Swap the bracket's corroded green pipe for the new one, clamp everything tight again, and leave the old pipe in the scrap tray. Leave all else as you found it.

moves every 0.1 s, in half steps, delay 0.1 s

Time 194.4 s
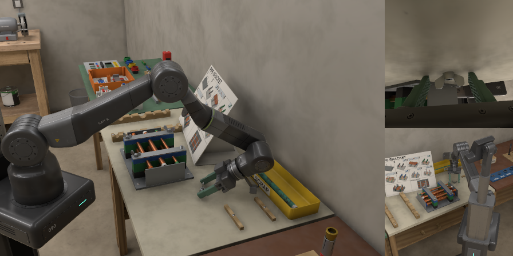C527 R513683490422561512485500401066e488587486

R498490499
R498482499
R496470498
R497464497500496500500
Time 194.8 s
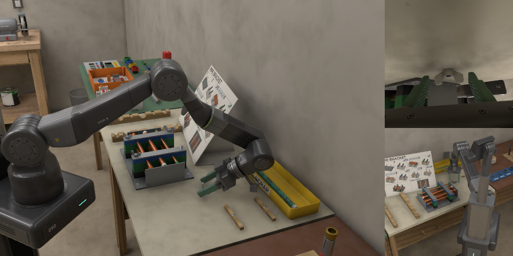C527 R513681490422562512485500401066e487584486

R500472496500484491500
R501486494500468480500
R499490493500452471500
R501492489503440464500
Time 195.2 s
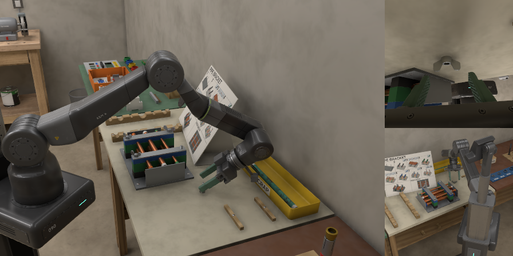C527 R514676489428569499503501400066e482576491

R502490492509434462500
R503490495512432464476
R502492496518434466500
R499492497521434468500
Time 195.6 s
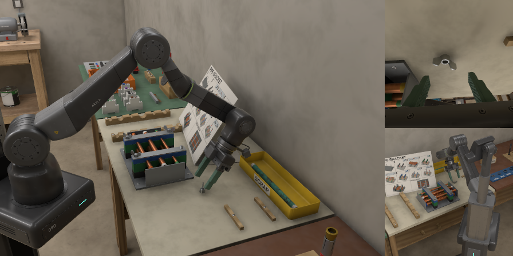C527 R514674488457587475551501414065e469560496

R499494502527434471500
R499496506530434474500
R499496506532434478500
R498496508534436483500
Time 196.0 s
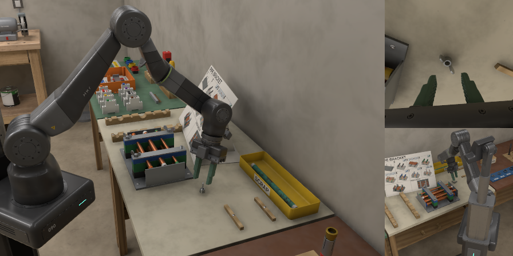C527 R515674489489598481587501451042e458547493

R497496505529448489500
R498496504523462493500
R498498504512478497500
hold
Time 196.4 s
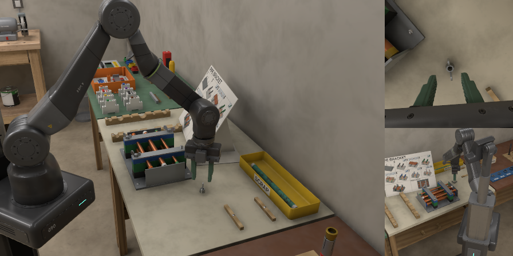C527 R515673490500600499599500484042e455543489

hold
hold
hold
hold
R499506497500500500492
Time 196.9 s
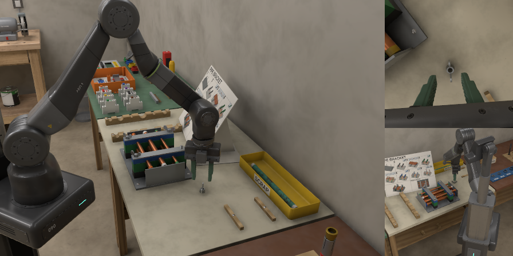C527 R515673490500600500599500485042e455543489

R501518498
R501532498
R501540498
R499536497
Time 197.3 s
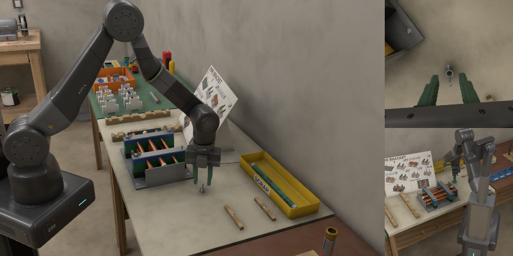C527 R515680490500600500599500486034e459547490

R498528499
R498518499
R498510499
hold
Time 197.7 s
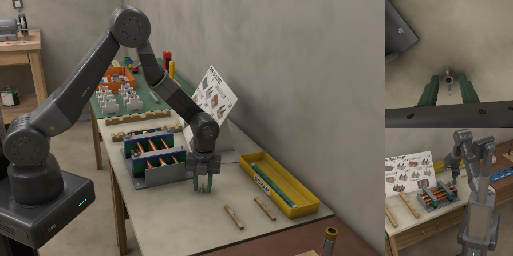C527 R515685490500600500599500486034e462550491

hold
R498498499501500498466
hold
hold
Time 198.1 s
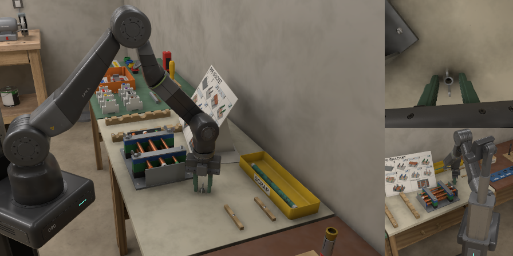C527 R515685490500600500599500486034e462550491

hold
hold
hold
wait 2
R496492500
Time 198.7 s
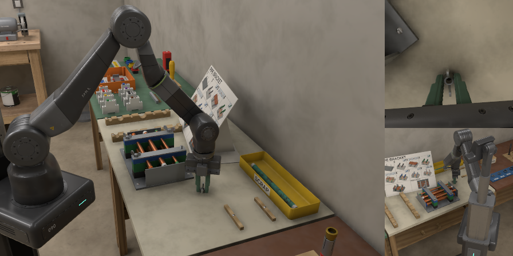C527 R515685490500600500599500486017e462550491

R496484500
R498474499
R498464499
R498446499
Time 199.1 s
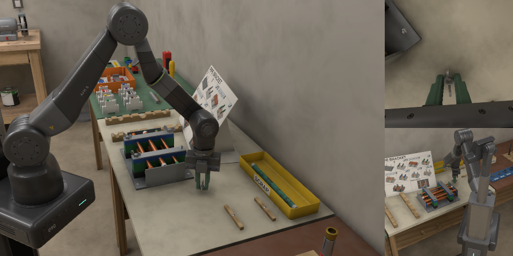C527 R515680490501600500599499486017e459547490

R496432498500502500500
R494422504500516500500
R491420509501532503500
R485428522501548503500
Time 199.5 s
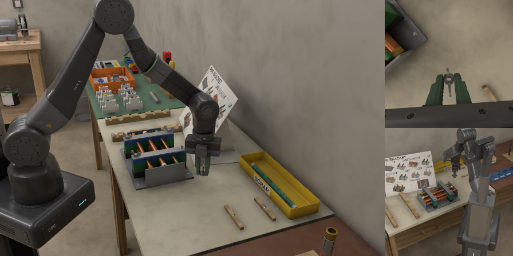C527 R515666491500600500597500477017e452541488

R480442535500560500500
R471458548500564500500
R464472558500566500500
R458484567500566500500
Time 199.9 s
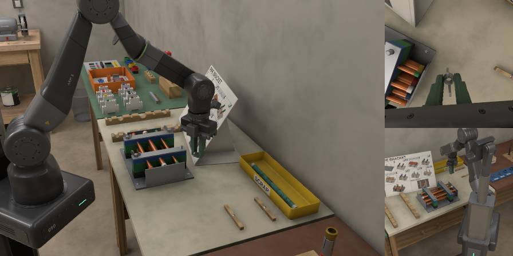C527 R509654501500600500573500431017e440534490

R456494572500564500500
R456500572502554501500
R457504568502540501500
R465508556500522500500
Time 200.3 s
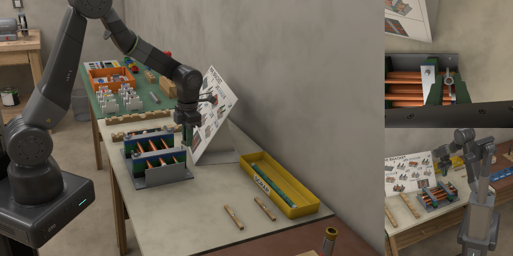C527 R501653516500600500542500409017e436533495

R473512543
R485520524
R494526508
R498520499
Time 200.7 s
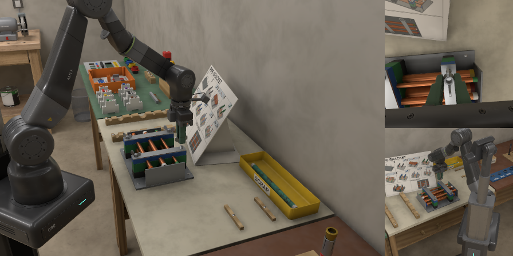C527 R496658524500600499537499407017e435534501

R499512497
R499508497
R499506497
R496504498
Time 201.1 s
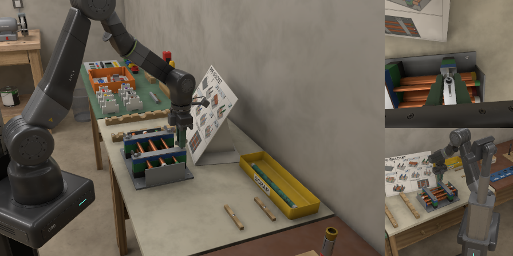C527 R496660524500600500537500407017e436535501

R496504498
hold
R496500498502500501500
hold
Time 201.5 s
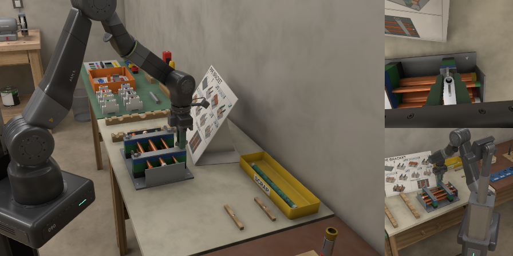C527 R496661524500600500537500407017e436535501

hold
R496500498500500500540
R496500498500500500540
R496500498500500500540
R496500498500500500540
R498498499500500500528
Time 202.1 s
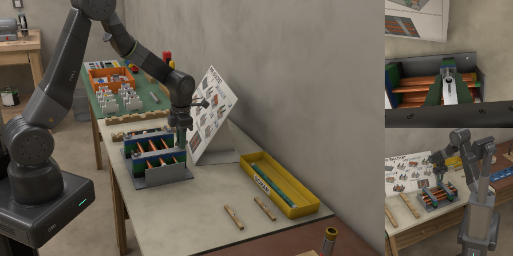C527 R496661524500600500537500407043e436535501

hold
R499498502
R496498509
R488498516
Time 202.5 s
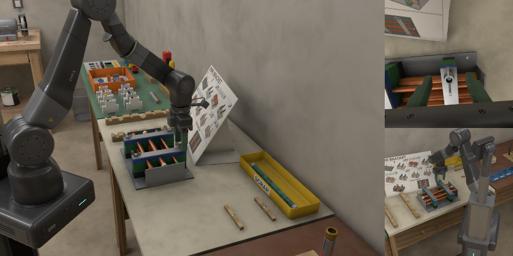C527 R496661524500600500537500407060e436535502

R470498512
R452498509
R456498524
R475498544
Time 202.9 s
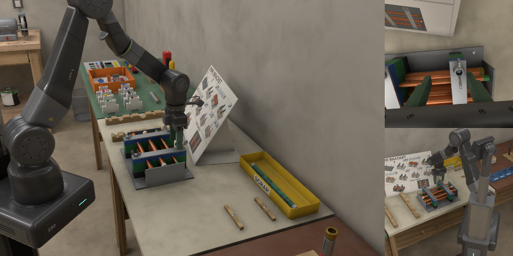C527 R489661528500600500537500407060e431533503

R504500548
R530500540
R545500521
R552500502
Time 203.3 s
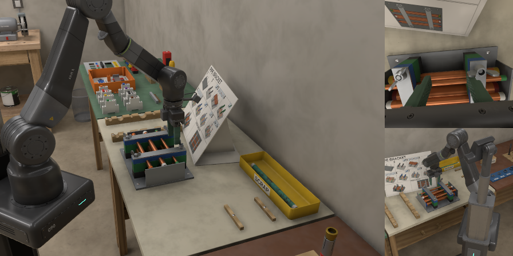C527 R491661537500600499537499407060e434537508

R542498476
R525498452
R496498447
R470498455
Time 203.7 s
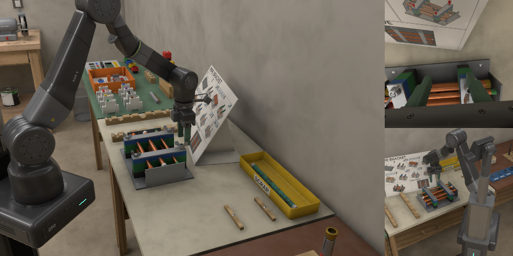C527 R499661533500600500537500407059e438538506

R450500475
R443500494
R452500522
R473498545
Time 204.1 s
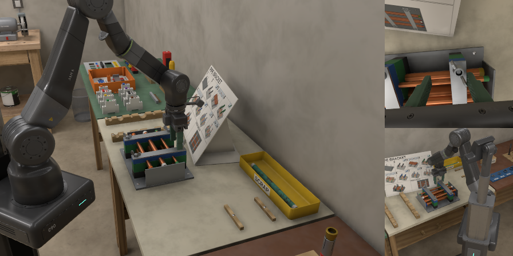C527 R490661527500600500537500407060e433534503

R502500547
R530500540
R546500524
R552498502
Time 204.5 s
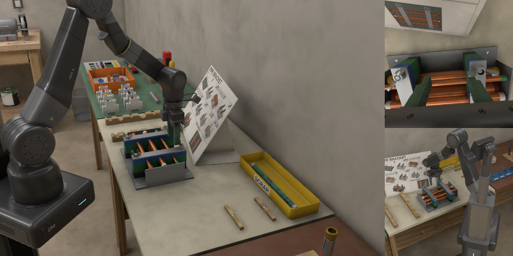C527 R491661537500600499537499407060e435537508

R543498474
R525500452
R495500449
R469498457
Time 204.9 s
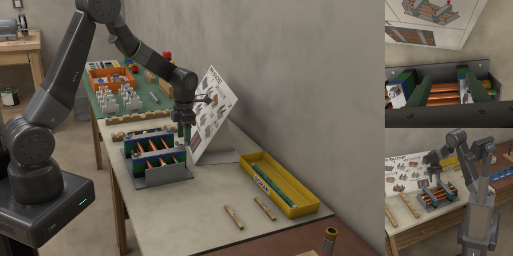C527 R499662531500600500537500407059e438537505

R450498475
R443500494
R454500523
R473498545
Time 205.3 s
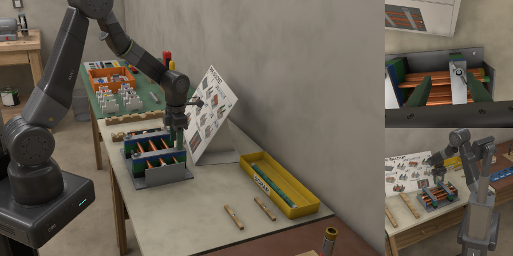C527 R489662528500600500537500407060e432534504

R502500547
R528500539
R546500524
R552498502
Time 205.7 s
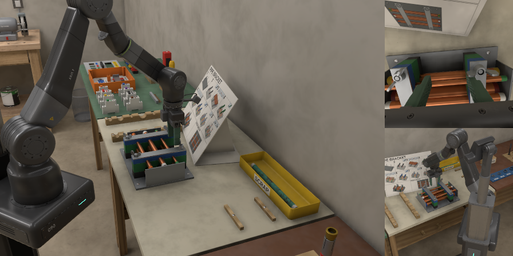C527 R491662537500600499537499407060e435537508

R542498476
R525498452
R495500449
R470500455
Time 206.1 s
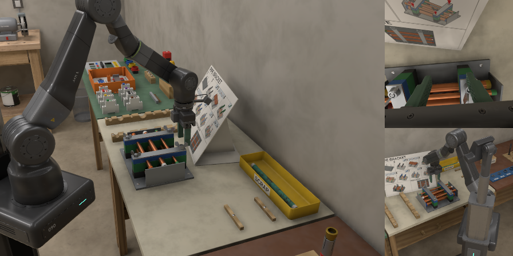C527 R499662531500600500537500407059e438537505

R451498473
R443500494
R454500523
R473500545
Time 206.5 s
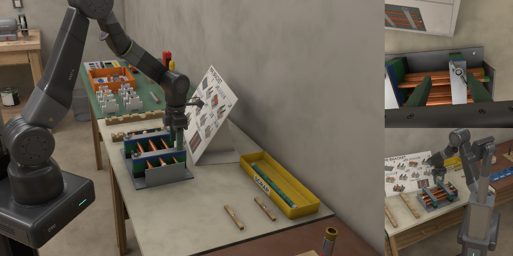C527 R489662528500600500537500407060e432534504

R502498547
R529498542
R546500524
R552500502
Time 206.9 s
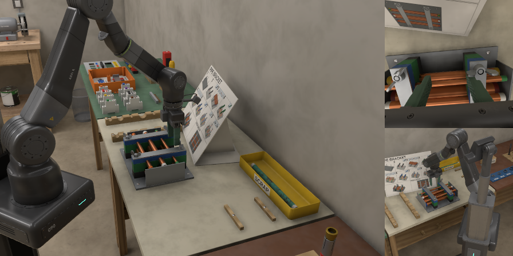C527 R490662536500600500537499407060e433536508

R543500474
R525498452
R495498449
R475500455500498500500
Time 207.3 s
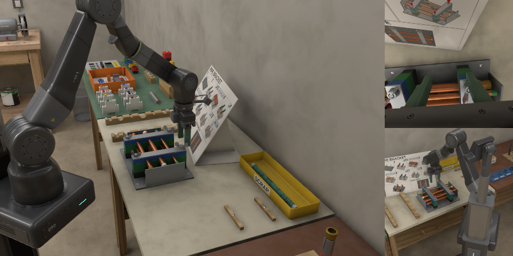C527 R499662531500600500537500407059e438537505

R480500462500484500500
R496500471500470500500
R503498484500466500500
R501498494500468500500
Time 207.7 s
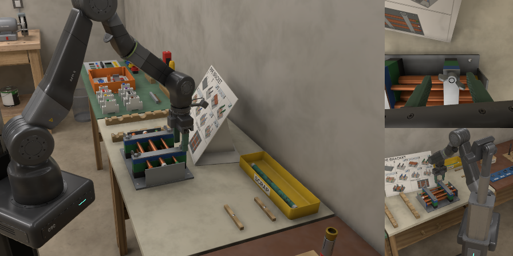C527 R496662524500600501551500414060e437536502

R498498499498480499500
hold
R498500499500498500500
R499500497500500500460
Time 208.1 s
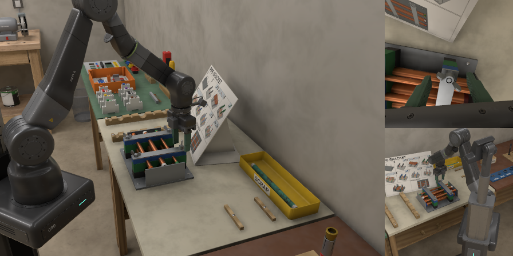C527 R496662524500600500561500421060e437536502

R499498497500500500460
R498498499500500500460
R498498499500500500460
R498500499500500500474
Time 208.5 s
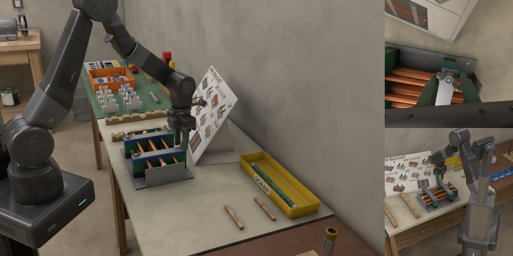C527 R496662524500600500561500421020e437536502

hold
hold
hold
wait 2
R498500499500528500500
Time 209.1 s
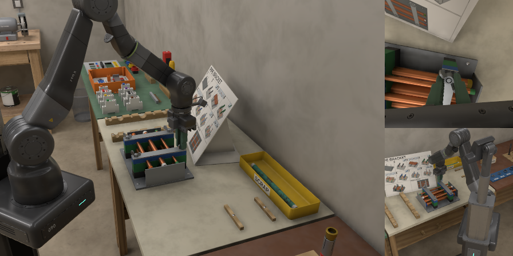C527 R496662524500600500561500421016e437536502

R498500499500554500500
R498500499500562500500
R498500499501562498500
R498500499501562498500
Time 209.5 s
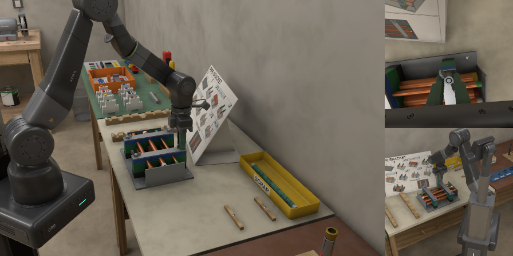C527 R496662524500600500521500402016e437536502

R498500499502562501500
R498500499502562501500
R498500499500564500500
R498498499500564500500
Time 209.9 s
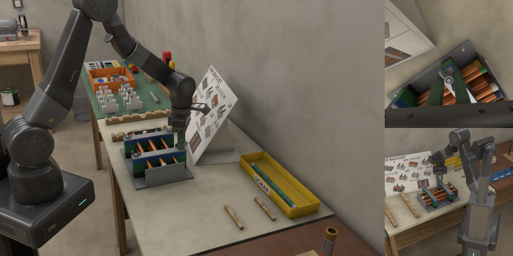C527 R496662524500600500473500404016e437536502

R498498499500562500500
R498498499500562500500
R496498498500564500500
R496500498500566500500
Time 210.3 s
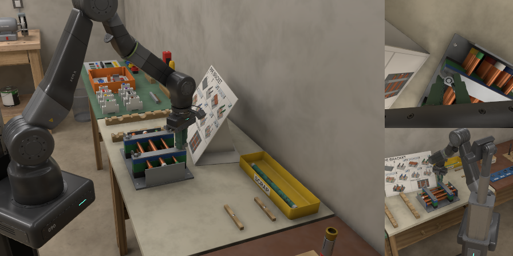C527 R496662524500600500437500422016e437536502

R496500498500564500500
R498498499500490500500
hold
hold
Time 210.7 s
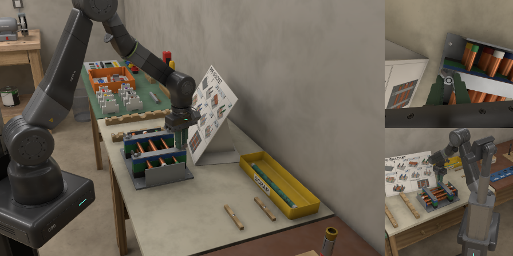C527 R496662524500600500428500431016e437536502

hold
hold
R498500499500500500524
hold
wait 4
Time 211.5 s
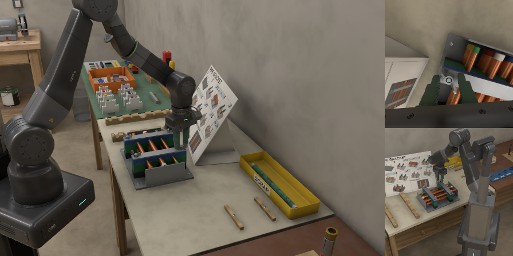C527 R496662524500600500428500431040e437536502

R499496497
R499484497
R499470497
R495448496
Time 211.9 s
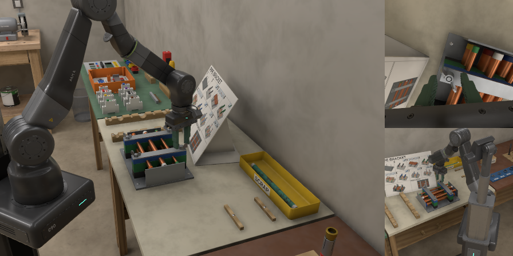C527 R496659524500600500428500431040e435534501

R492428494500500500540
R479416484500500500540
R465414471500500500540
R456426462500500500540
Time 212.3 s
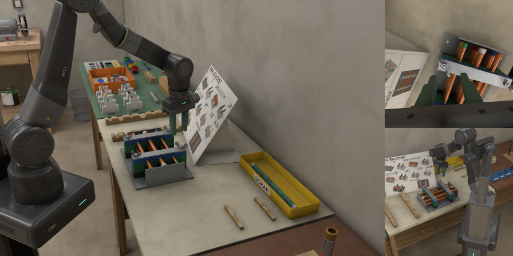C527 R492642520500600500428500431040e424527492

R456442462500500500540
R465460471500500500540
R476476480500500500540
R489490490499500502538
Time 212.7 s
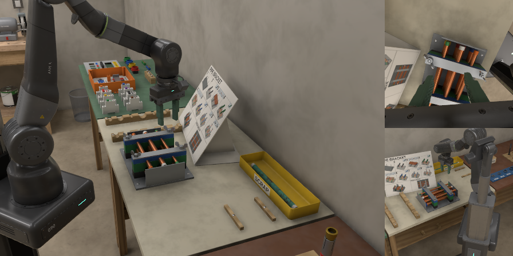C527 R484632514501600500428501431074e413522485

hold
hold
hold
hold
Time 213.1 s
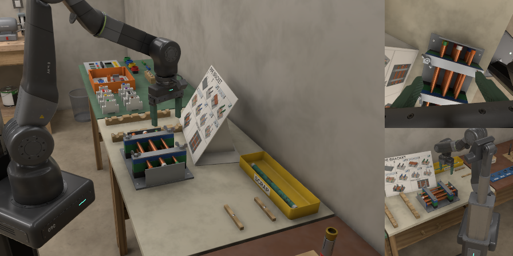C527 R484632514500600500428500431090e413522484

hold
hold
hold
R499500497
